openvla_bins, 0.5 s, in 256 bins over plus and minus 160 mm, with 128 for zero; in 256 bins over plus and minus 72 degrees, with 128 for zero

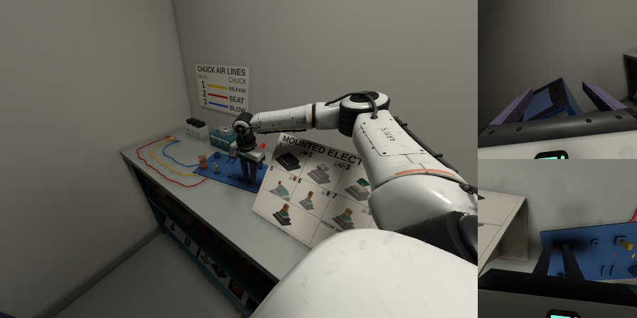R 46 79 684, 11 74 66, -77 -36 53, 27. L -585 123 -124, -78 -9 61, 62 -11 78, 128. Base. Head -42 34. Camera 1374, 0 -83 -56

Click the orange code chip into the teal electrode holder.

128 133 132 128 128 128 0 128 128 128 128 128 128 255 128 128 128 128 128
